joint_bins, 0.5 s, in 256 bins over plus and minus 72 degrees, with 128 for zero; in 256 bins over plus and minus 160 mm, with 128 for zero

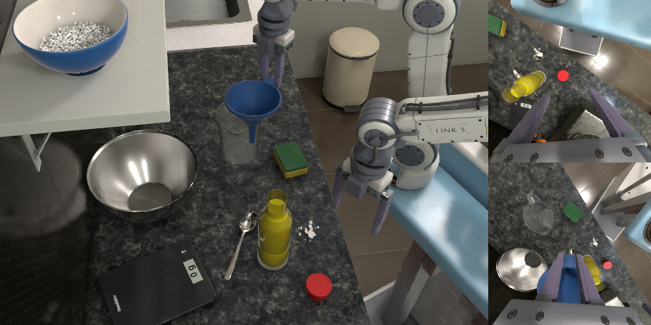R joints 51 2 100 0 78 -78, 492 -450 388, 0 0 -100, -44 90 0, 24. L joints -48 7 105 0 68 67, 519 -80 329, 0 0 -100, -32 95 0, 80. Torso joints 849. Camera 997 338 1143, -32 -59 -74, -88 48 0

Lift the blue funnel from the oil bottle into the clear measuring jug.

146 140 119 128 125 146 59 128 148 138 128 98 163 255 128
